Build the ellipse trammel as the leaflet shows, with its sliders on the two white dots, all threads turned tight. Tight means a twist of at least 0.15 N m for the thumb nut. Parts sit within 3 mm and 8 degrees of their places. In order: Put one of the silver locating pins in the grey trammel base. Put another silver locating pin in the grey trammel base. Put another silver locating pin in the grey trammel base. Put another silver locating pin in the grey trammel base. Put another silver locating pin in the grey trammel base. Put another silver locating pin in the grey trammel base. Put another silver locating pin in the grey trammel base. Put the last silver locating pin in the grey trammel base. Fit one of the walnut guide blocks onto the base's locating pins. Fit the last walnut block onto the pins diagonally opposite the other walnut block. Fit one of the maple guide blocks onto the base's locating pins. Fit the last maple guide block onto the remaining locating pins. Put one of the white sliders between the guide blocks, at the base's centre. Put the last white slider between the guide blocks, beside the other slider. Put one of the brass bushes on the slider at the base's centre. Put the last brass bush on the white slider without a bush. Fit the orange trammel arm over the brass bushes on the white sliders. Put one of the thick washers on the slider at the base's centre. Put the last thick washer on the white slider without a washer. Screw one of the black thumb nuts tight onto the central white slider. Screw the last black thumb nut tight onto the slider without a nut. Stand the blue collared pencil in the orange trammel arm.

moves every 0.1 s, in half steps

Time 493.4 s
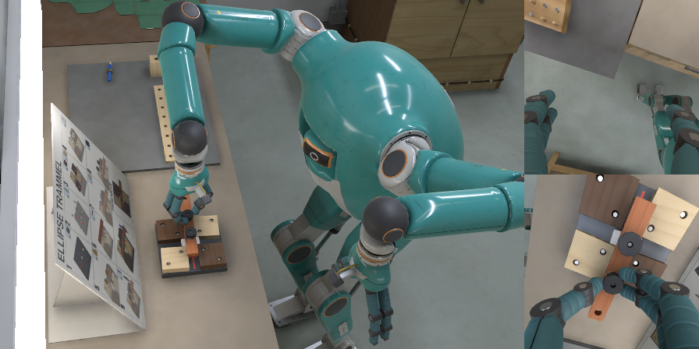C547 R488815516500600500413500451017t500482645i512516646m488516646e479738588 L569773435501600500454500589126t500575645i512426647m488426647e639724460

R501500498502608501500
R501500498502608501500
R501502498500610500500e514478493
R501502498500610500500
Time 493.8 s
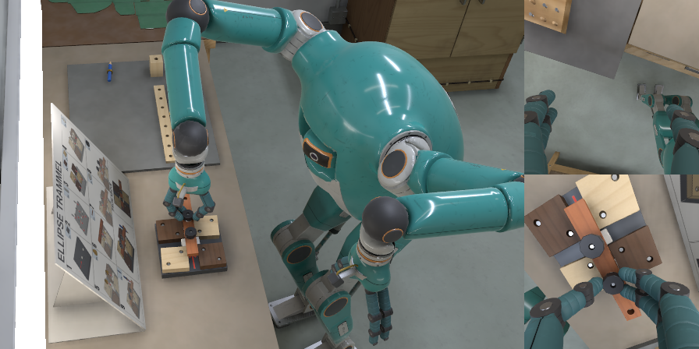C547 R488815515500600500405500531017t500482645i512516646m488517646e482733587 L569773435501600500454500589126t500575645i512426647m488426647e639724460

R501500498500608500500
R500500497500608500500e518476492
R498502499500608500500
R498502499500584500500
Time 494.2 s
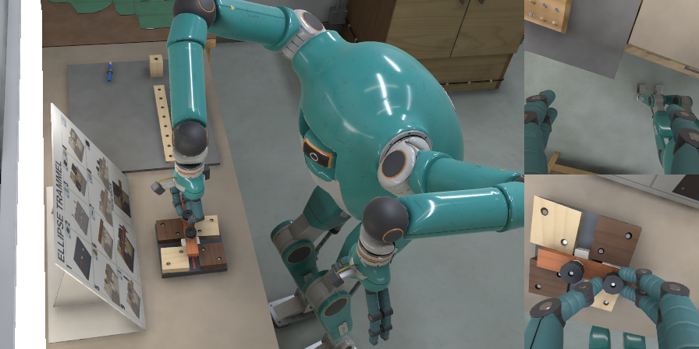C547 R488815515500600500456500590017t500482645i512516646m488516646e485728585 L569773435501600500454500589126t500575645i512426647m488426647e639724460

R500502500500540500500
hold
hold
R501502498500500500500
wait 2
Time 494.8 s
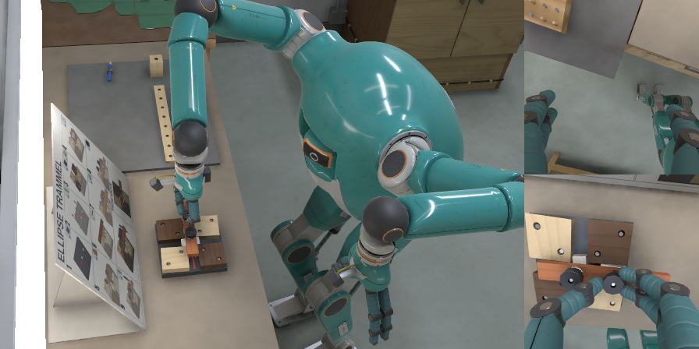C547 R488815515499600500465500594017t500482645i512516646m488517646e486727585 L569773435501600500454500589126t500575645i512426647m488426647e639724460

Rt500506498i500496499m500495498
Rt500502500i500499500m500498500
Rt500499500i500501500m500501500
Rt500498500i500502500m500502500
Rt500497500i500502500m500502500
Rm500502500
R500500500500492500500t500499500
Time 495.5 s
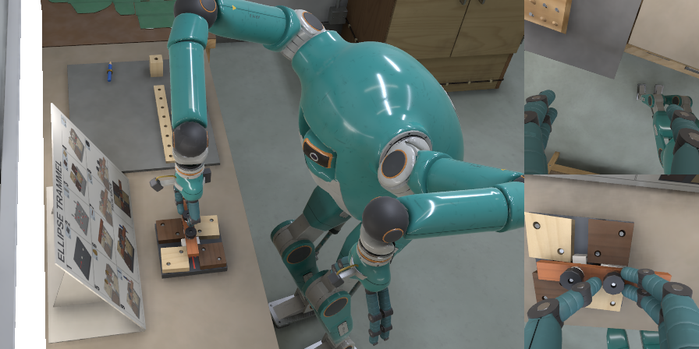C547 R488815515500600500465500594023t500479645i512519646m488519647e486728584 L569773435501600500454500589126t500575645i512426647m488426647e639724460

R502498501500452500500e493506505
R500498503500408500500
R499500502500390500500e484522507
R499502502500388500500i500501500m500501500
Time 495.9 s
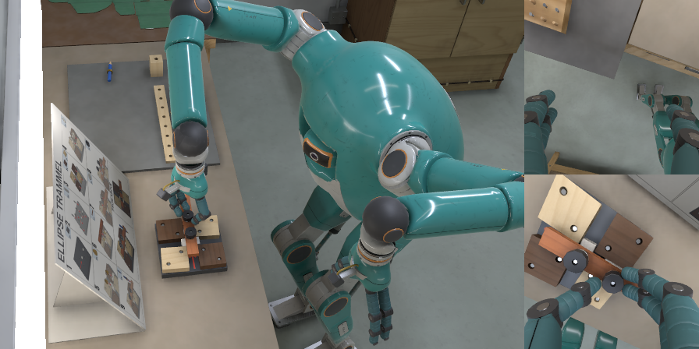C547 R488815515500600500420500560023t500479645i512520646m488520647e483731586 L569773435501600500454500589126t500575645i512426647m488426647e639724460

R500498500498386499500
R500500503498386499500t500499500e485522508
R500500503500386500500
R499500502500386500500
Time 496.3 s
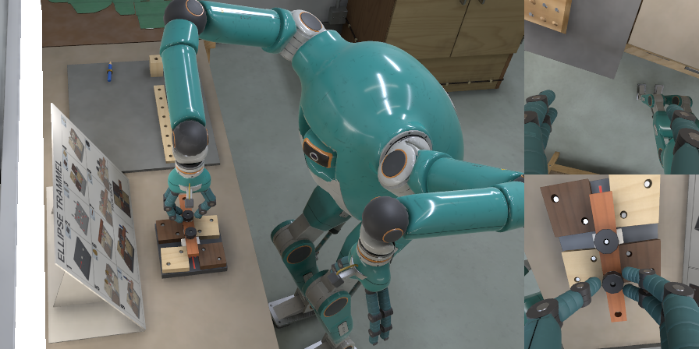C547 R488815516500600500403500477025t500478645i512520647m488521647e480736588 L569773435501600500454500589126t500575645i512426647m488426647e639724460

R499500502500388500500e489520507
R499500502500388500500
R499500502500386500500e493516502
R499502502501386498500
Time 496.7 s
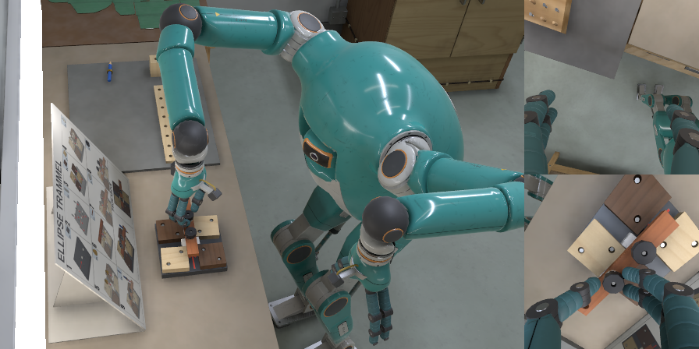C547 R488815516500600500454500411025t500478645i512520647m488521647e478740589 L569773435501600500454500589126t500575645i512426647m488426647e639724460

R497500500500386500500e492520503
R498500499498386499500e493518502
R498500499498386499500
R500500500500386500500e497512497
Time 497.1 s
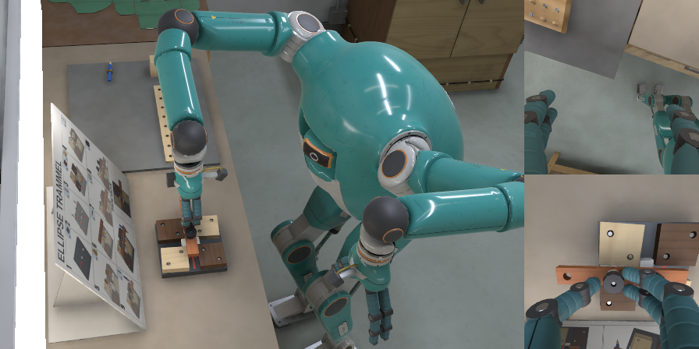C547 R488815516500600500528500404025t500478645i512520647m488521647e476745589 L569773435501600500454500589126t500575645i512426647m488426647e639724460

R498500499500388500500
R498500499500388500500
R498502499500386500500e497514497
R500500497500386500500
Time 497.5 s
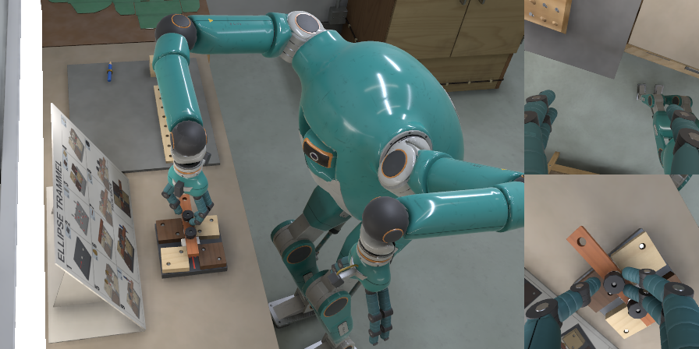C547 R487815516500600501595500468025t500478645i512520647m488521647e475748589 L569773435501600500454500589126t500575645i512426647m488426647e639724460

R501500498500386500500
R500500500500386500500e497512500
R500500500500386500500
R501500498500394500500t500504500i500496500m500496500e500506497
